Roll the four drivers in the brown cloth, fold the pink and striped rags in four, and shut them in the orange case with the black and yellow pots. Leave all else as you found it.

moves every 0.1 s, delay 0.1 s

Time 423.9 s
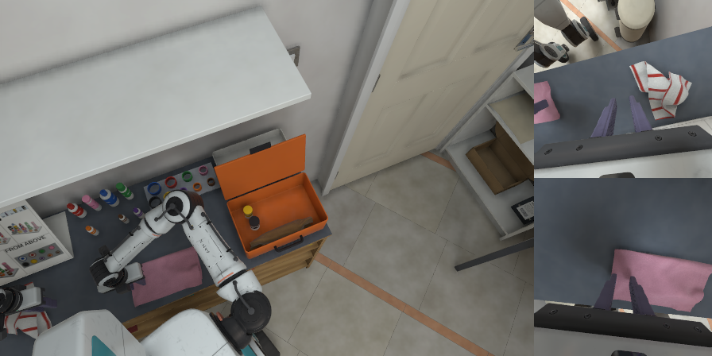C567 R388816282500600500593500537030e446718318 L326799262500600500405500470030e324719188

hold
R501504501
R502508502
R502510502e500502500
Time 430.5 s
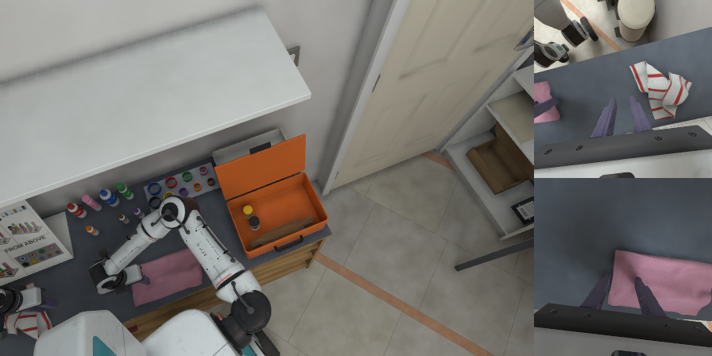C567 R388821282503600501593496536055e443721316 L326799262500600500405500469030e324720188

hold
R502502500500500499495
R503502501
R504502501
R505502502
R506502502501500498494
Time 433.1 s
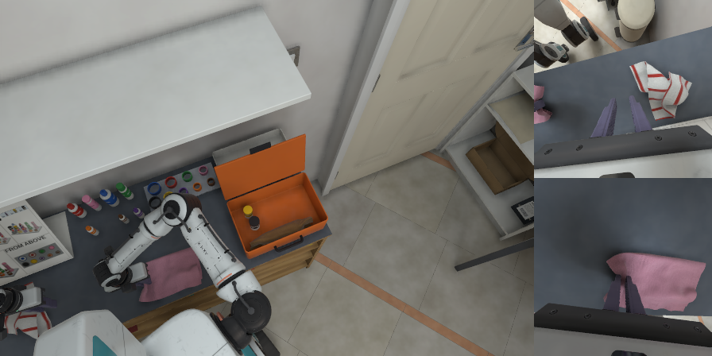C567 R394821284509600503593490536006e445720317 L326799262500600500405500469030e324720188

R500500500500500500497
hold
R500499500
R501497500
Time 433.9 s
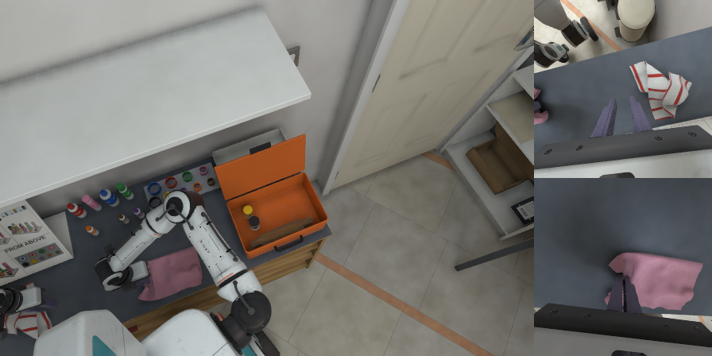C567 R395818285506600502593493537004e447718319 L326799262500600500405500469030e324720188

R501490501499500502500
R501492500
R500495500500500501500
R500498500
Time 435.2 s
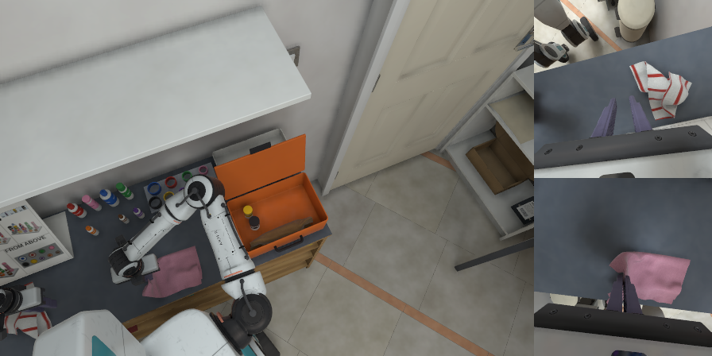C567 R400808287493600497593508535004e463710327 L326799262500600500405500469030e324719188

R517493506497500509500
R518495506496500509500
R518497506496500508500
R518501506497501508500
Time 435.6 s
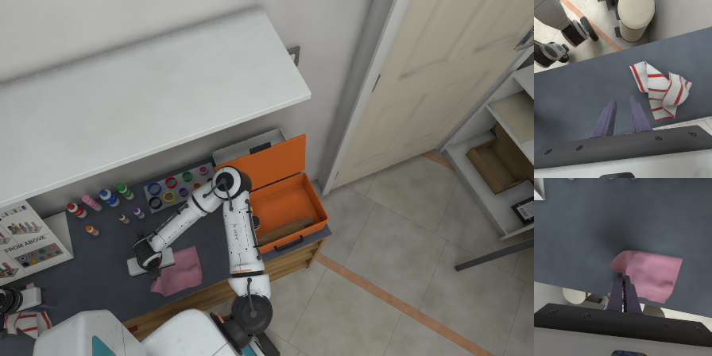C567 R408805290480598492592521534004e481710332 L326799262500600500405500469030e324720188

R518504505497501509500
R517506505497501510500
R517508505497501509500
R516510505497500508500
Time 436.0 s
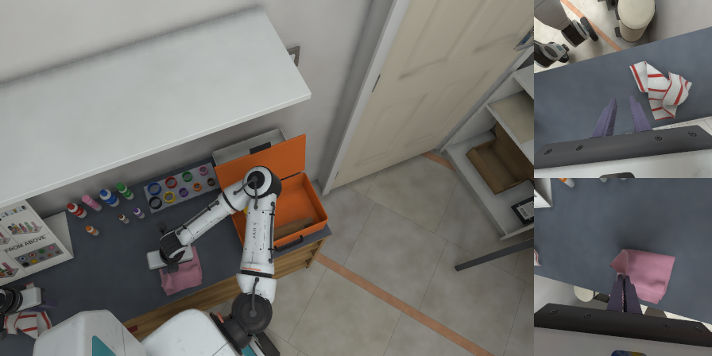C567 R416806292467593488588536531004e500715333 L326799262500600500405500469030e324719188

R515512504498500506500
R513514504498500505500
R512516503498500505500e526515491 Le500499500
R510513503499500504500
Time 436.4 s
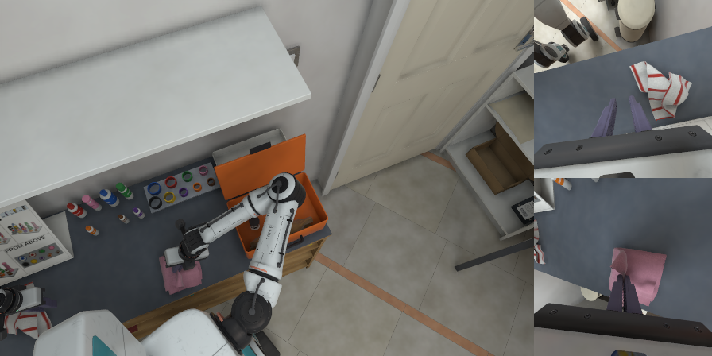C567 R422811294457589484584545530004e515720330 L326799262500600500405500469030e324719188

R507509503499501503500
R503505501
R501502501500500501500
hold
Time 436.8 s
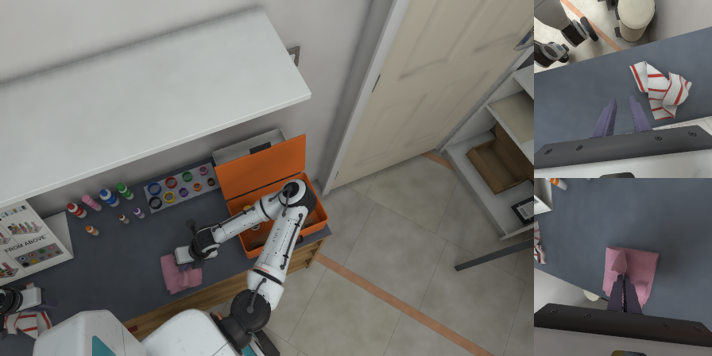C567 R425815295453587483582550528004e521724328 L326799262500600500405500469030e324719188

hold
hold
hold
L507500502499496500500
L515500505498491499500
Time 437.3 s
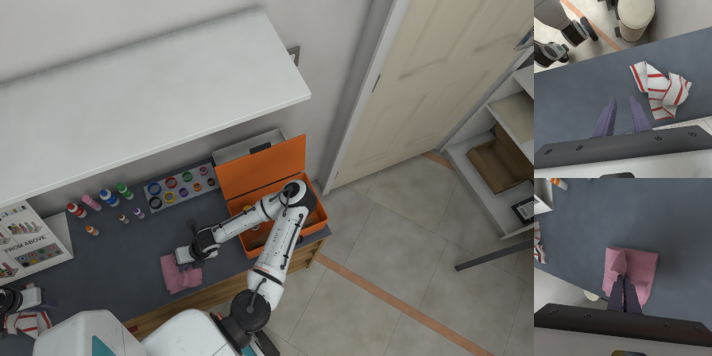C567 R425815295453586483582550529004e522724327 L326799262500600500405500469030e324719188

L523500508497487498500
L527500511497484497503
L530500511496483497500e505499520
L530500510496482496500e506498521
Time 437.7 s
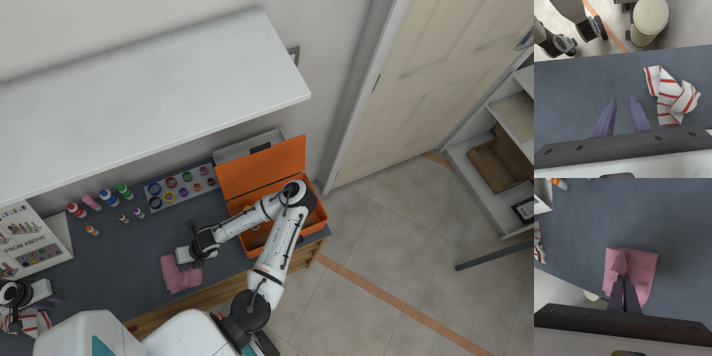C567 R425815295453587483582550529004e522724327 L335799266503600497412501453030e325720194

L530501510496482497500e506498518
L530500510496482497500
L530499510496483497500
L530500509497483496500
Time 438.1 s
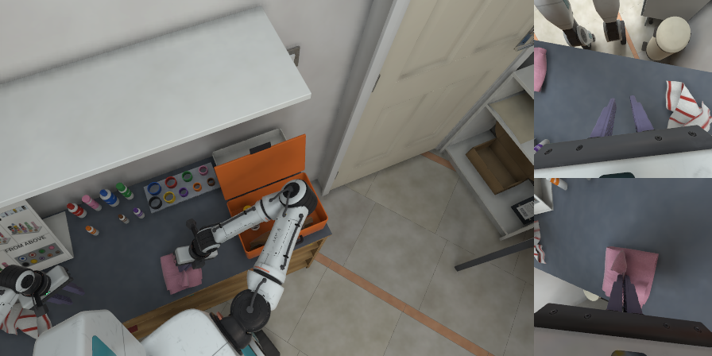C567 R425815295453587483582550529004e522724327 L348799270509599492428501431033e327719203

L530500509497482497500
L530500509496482496503
L530501509497483495500
L531501509498483494500e504504509
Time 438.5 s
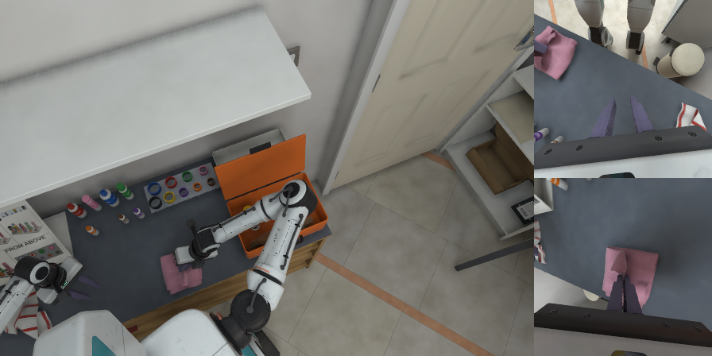C567 R425815295453587483582550529004e522724327 L361799275517598490449500414033e330721210

L531501509499483492500e503502507
L531503509499484491500e502505504
L531504509499484491500e501510501
L532505509499484491500
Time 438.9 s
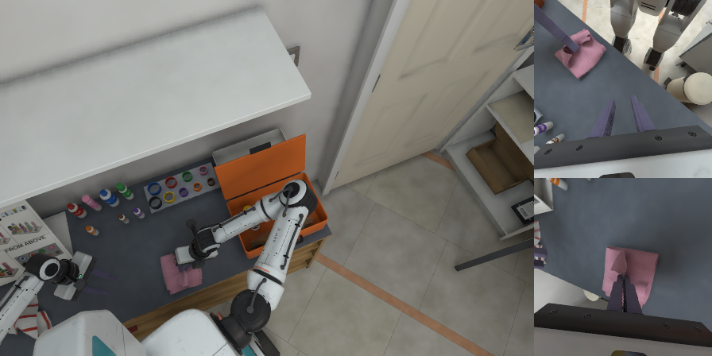C567 R425815295453587483582550529004e522724327 L374800279529595494472502404036e332722213

L531506509499484492500
L531507508499484492500
L530507509500483491500
L529508509500483491500
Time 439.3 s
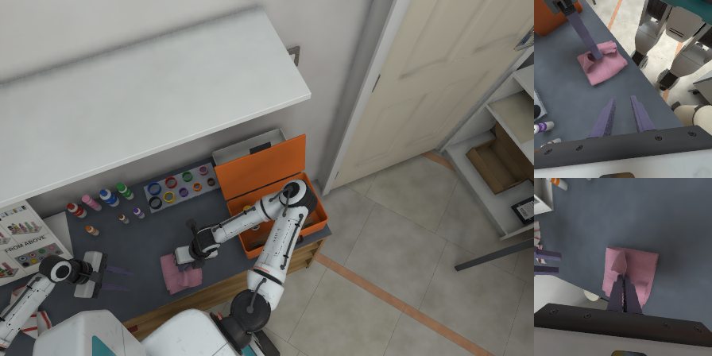C567 R425815295453586483582550529004e522724327 L388803283542591501497502400036e332728214

L527508509499484491500e501511499
L527509509499485492500e502509501
L527511508500488494500e504510504
L527514508500492496500e506510507
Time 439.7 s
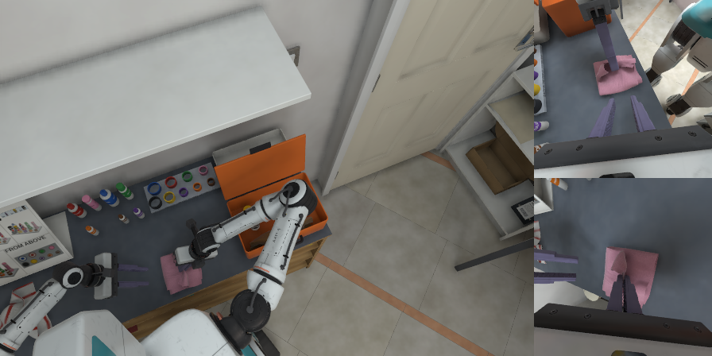C567 R425815295453586483582550529004e522724327 L400806287551585512522500402036e333733213

L526517507501495498500
L523518507501495498500
L517516505500496498500
L509513503500497499500
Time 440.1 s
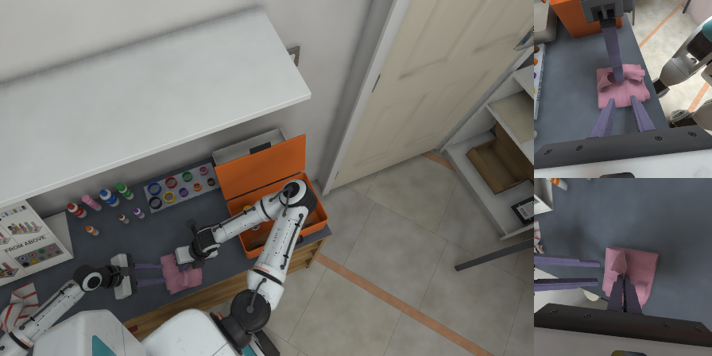C567 R425815295453587483582550529004e522724327 L411813290554583517531500405036e336738217

L505511502
L502509501501500500497
L500507500
L500504500
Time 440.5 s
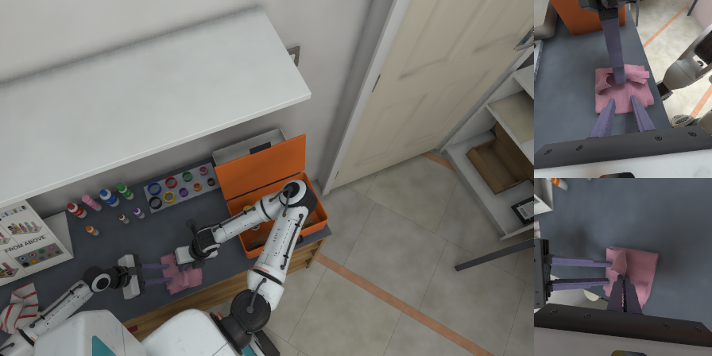C567 R425815295453586483582550529004e522724327 L414818292554582519534500406036e338741219

L500502500500500500496
hold
L499501500500500501503
hold
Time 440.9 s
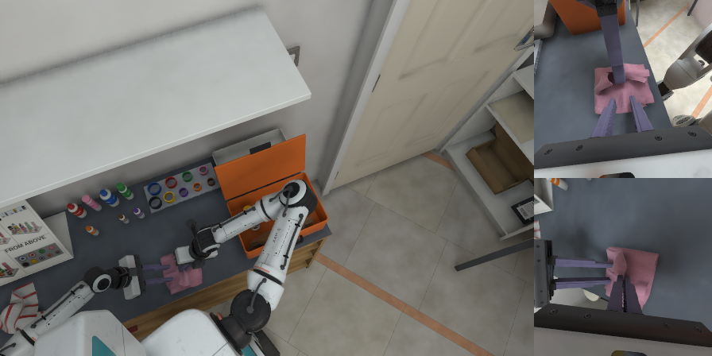C567 R425815295453586483582550529004e522724327 L414819292554582519534500406032e338742219

L500501500500500500500
hold
hold
hold
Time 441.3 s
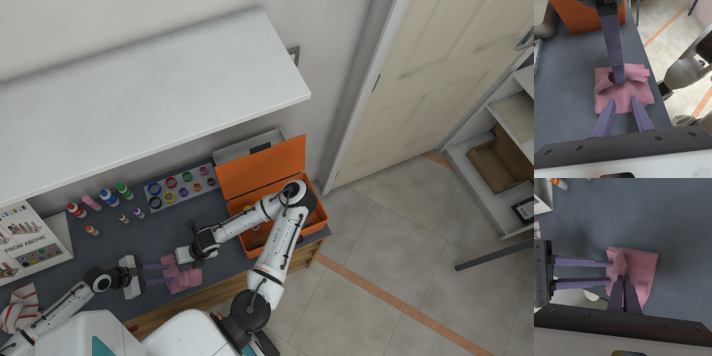C567 R425815295453586483582550529004e522724327 L414819292554582519534500406035e338742219

hold
R501501500500500499509
R503501501
R505501502
R506501502500500500509
